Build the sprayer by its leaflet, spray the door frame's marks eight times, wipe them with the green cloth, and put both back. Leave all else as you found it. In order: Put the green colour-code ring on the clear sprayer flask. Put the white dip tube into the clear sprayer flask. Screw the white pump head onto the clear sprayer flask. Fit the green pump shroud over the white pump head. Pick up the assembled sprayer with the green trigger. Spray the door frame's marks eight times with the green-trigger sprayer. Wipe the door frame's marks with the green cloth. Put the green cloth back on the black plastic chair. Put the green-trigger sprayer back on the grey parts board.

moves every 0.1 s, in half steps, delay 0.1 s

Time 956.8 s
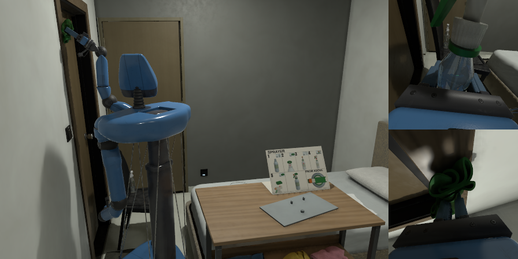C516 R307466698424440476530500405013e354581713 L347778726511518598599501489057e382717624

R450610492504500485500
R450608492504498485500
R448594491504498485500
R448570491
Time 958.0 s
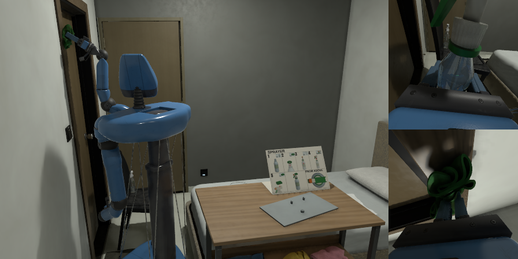C516 R306470699421443476530500405013e353583713 L347778726511518598599501489057e382717624

R456478490
hold
hold
hold
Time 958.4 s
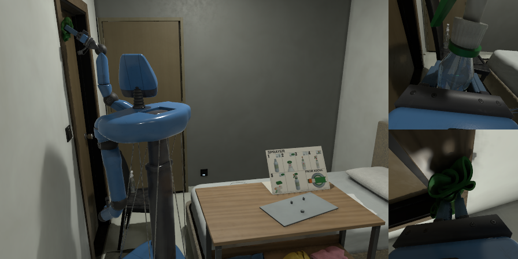C516 R306462699423441476530500405013e357576714 L347778726511518598599501489057e382717624

R454526489504500495500
R453554490504500492500
R450586490503500488500
R448608491504500485500
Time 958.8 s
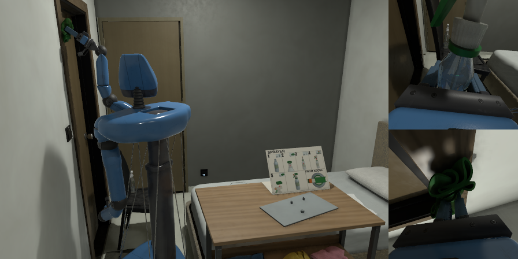C516 R307465698423441475530501405013e355580713 L347778726511518598599501489057e382717624

R446616490504500482500
R446618490504498482500
R446620490504498482500
R446620490504500482500
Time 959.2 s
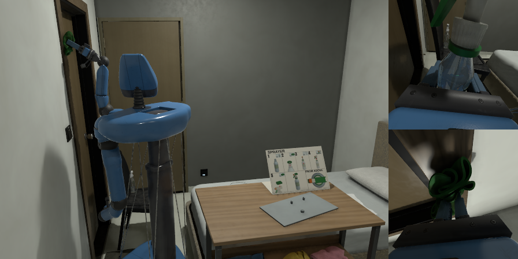C516 R306485698420446474530501405013e346597712 L347778726511518598599501489057e382717624

R446620490504500482500
R446622490504500482500
R446622490504500482500
R446620490504498482500
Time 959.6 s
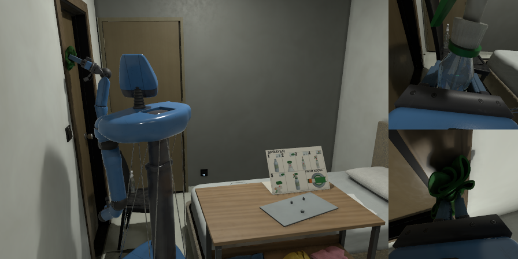C516 R306507698417451474530501404013e342616712 L347778726511518598599501489057e382717624

R446620490504498482500
R447622492506500481500
R448622491506500481500
R448622491504500482500
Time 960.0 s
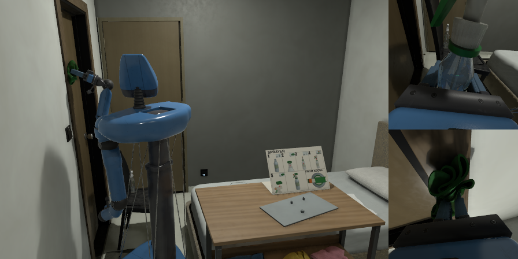C516 R306529698414457473530501405013e342634712 L347778726511518598599501489057e382717624

R448622491504498482500
R450622492504498482500
R450622492504500482500
R451620491504500482500
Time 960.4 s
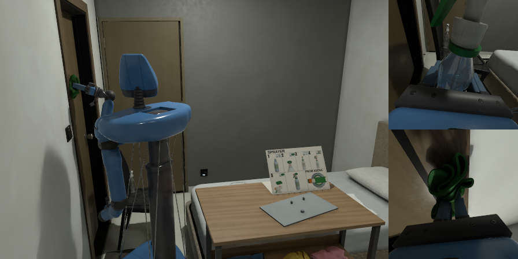C516 R306551698411464472530501405013e345653713 L347778726511518598599501489057e382717624

R453620490506500481500
R454622492506500481500
R455622493504500482500
R455620493503498483500
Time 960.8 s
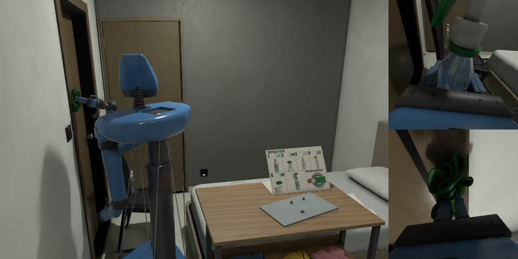C516 R305573698409471471530501405013e352671714 L347778726511518598599501489057e382717624

R455620493504498482500
R458622494504500482500
R458622494504500482500
R460620492504500482500
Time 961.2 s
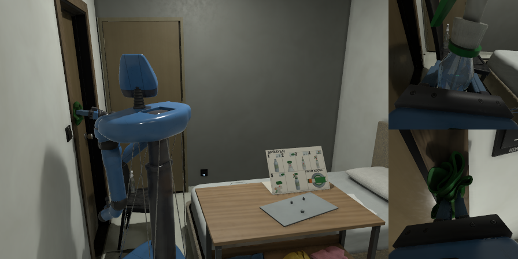C516 R305593698407476470530501405013e365689716 L347778726511518598599501489057e382717624

R461620494504500482500
R461620494504500485500
R461622494504500485500
R462622493504500482500
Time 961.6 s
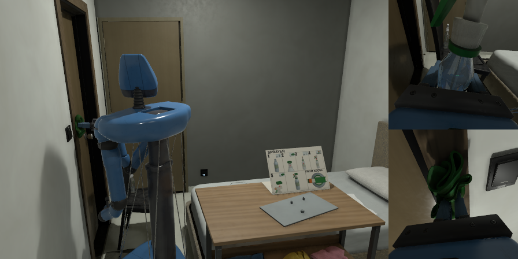C516 R305617698406484470530501405013e382703718 L347778726511518598599501489057e382717624

R464622495504498482500
R465622493504498482500
R465624493504500482500
R465622493505500484500
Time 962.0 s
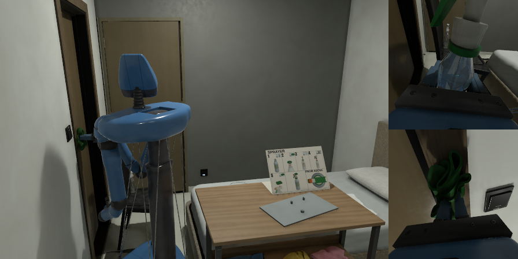C516 R305639698405491470530501405013e400713721 L347778726511518598599501489057e382717624

R466612495504500485500
R468596494502500486500
R468570494502498486500
hold
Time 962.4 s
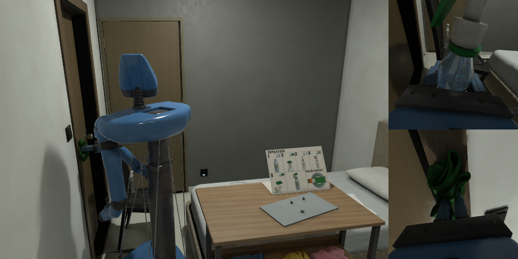C516 R305657698405496470530501404013e416717723 L347778726511518598599501489057e382717624

R468524494
hold
hold
R471520494
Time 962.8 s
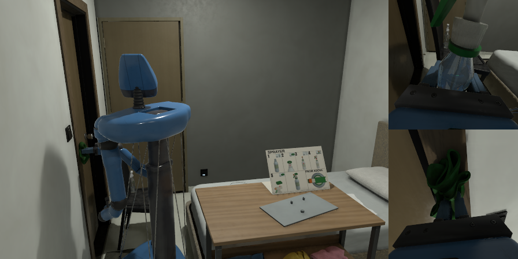C516 R305661698405498470530501405013e417717723 L347778726511518598599501489057e382717624

R489520506
R511516519
R533504535499500498500
R550494555500500503500
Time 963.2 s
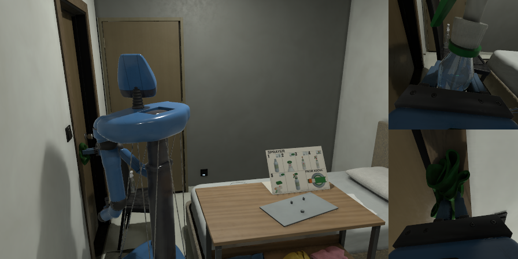C516 R306663700405501469531500405013e420718723 L346779726511518598599501489057e382717624

R551482582497498510500
R539476600494496512500
R528474609495496514500
R524474609495496514500
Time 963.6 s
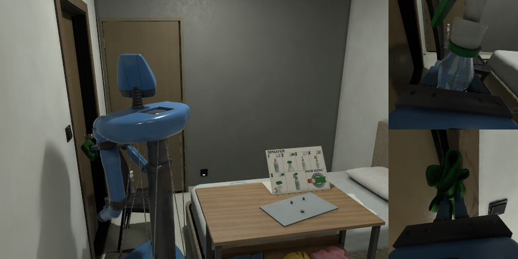C516 R315661714405497468532500405013e428718725 L346779726511518598599501489057e382717624

R524474609493496515500
R526472610493496515500
R529470613493494515500
R528472611493494515500
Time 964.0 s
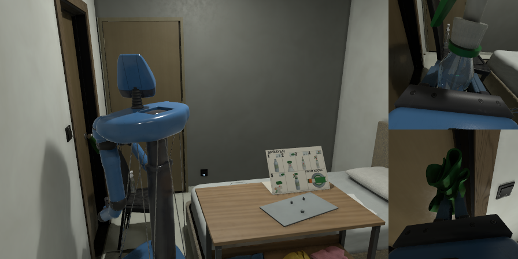C516 R322655741408484465535500406013e426718729 L346779726511517598599500489057e382717624

R526474610495496514500
R526474610494496512500
R526474605494494512500
R525476598494494512500
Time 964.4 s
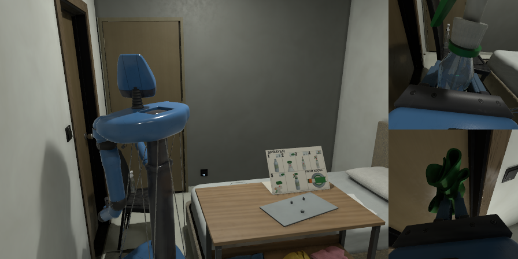C516 R328650762411475463538500408013e419716740 L346779726511518598599501489057e382717624

R517482574496496511500
R512488546498498507500
R505494521
hold
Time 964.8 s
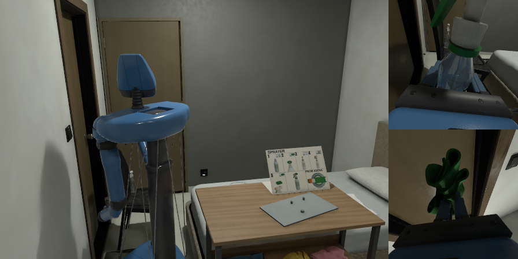C516 R333645781415466461542500409013e416714750 L346779726511518598599501489057e382717624

R500498500
hold
hold
hold
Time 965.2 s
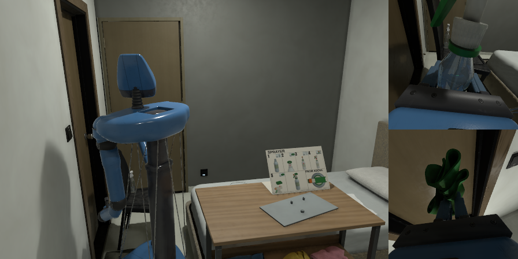C516 R333645782415466461542500409013e416713751 L346779726511518598599501489057e382717624

hold
R516532508499502488500
R531570519497504475500
R543594525495506466500
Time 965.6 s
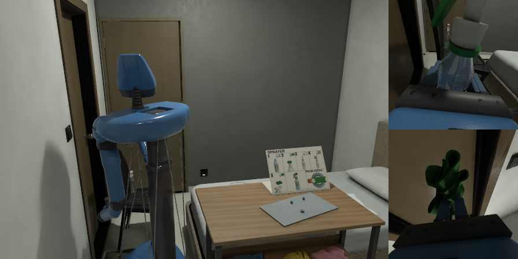C516 R334646782414467461541499409013e417714750 L346779726511518598599501489057e382717624

R550606528493508460500
R551612529494510458500
R551612529494510458500
R553612531492512459500
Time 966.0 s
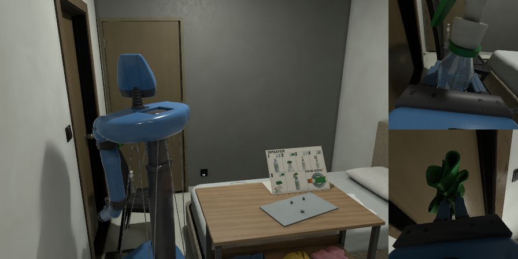C516 R345670789405492469532483407013e425716743 L346779726511518598599501489057e382717624

R553612531492514459500
R555614531493516460500
R555612531493516460500
R555612531493518460500
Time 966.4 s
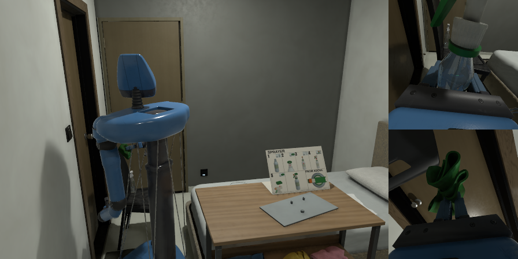C516 R357695796404520478515471406013e429717738 L346779726511518598599501489057e382717624

R555612531493520460500
R558612532494522462500
R558610532494522462500
R559610533494524462500
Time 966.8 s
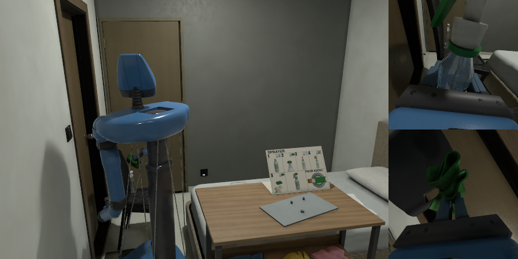C516 R368717802410542488496465407013e431718733 L346779726511518598599501489057e382717624

R559610533497524462500
R561610532498526464500
R561610532498528464500
R561608532499528466500
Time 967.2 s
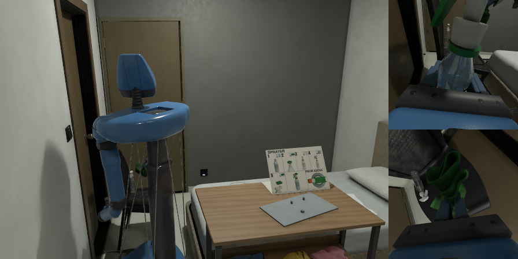C516 R381742809424565500471466411013e431718730 L346779726511518598599501489057e382717624

R562608534501528464500
R562608534501530464500
R562606534502530466500
R562606534503530468500
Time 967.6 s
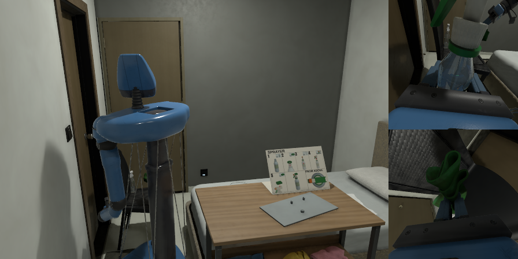C516 R397769816448584514443477421013e431718728 L346779726511518598599501489057e382717624

R561604532506532468500
R553598528509530471500
R542590524508524477500
R526578515505514486500
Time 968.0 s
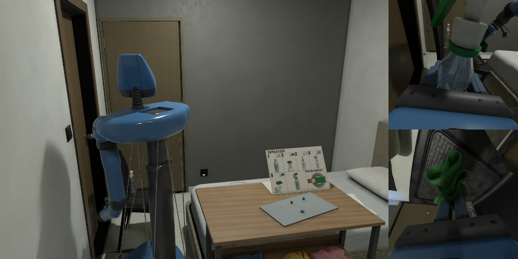C516 R410792823472593525424495436013e431718730 L346779726511518598599501489057e382717624

R512570509
R504564505
R500562503
R498560501
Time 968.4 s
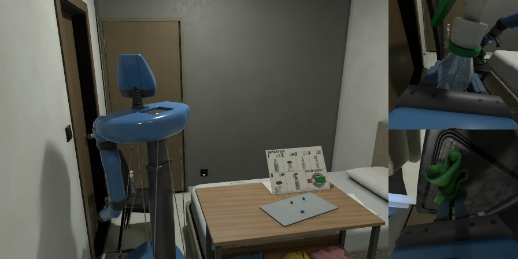C516 R414809825479594528420500440013e431718737 L346779726511518598599501489057e382717624

R500554500
R502540499
R500524500
R500512500499502498500
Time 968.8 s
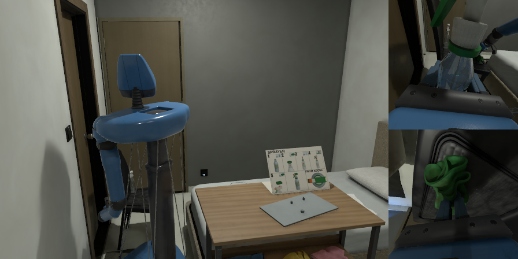C516 R414820825479594528420500440013e430716745 L346779726511518598599501489057e382717624

R502506499
R500504497
hold
hold
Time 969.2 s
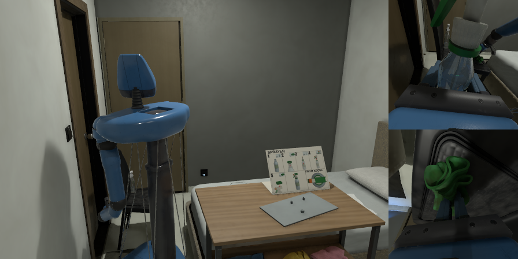C516 R414822825480594528420501441013e430716747 L346779726511517598599501489057e382717624

R500500500500500500500
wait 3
R500502500500500500540
R500502500500500500540
R500500500500502500540
R500500500500502500540
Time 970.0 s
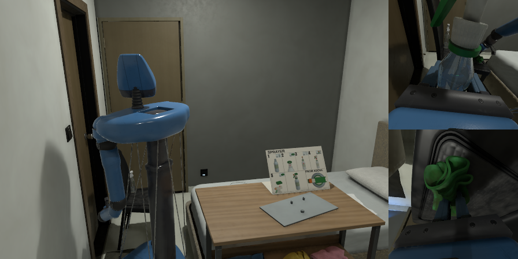C516 R414822825479594529420501440024e430716747 L346779726511517598599501489057e382717624

R500500500500500500539
hold
hold
hold
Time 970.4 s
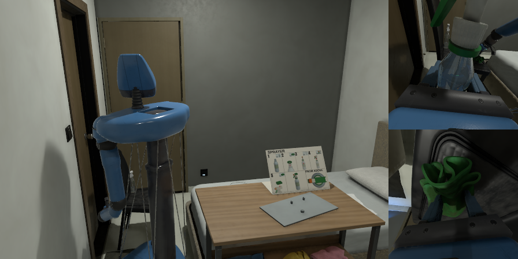C516 R414822825480594529420501441053e430716747 L346779726511518598599501489057e382717624

hold
hold
L500496500
R502486499 L495474514
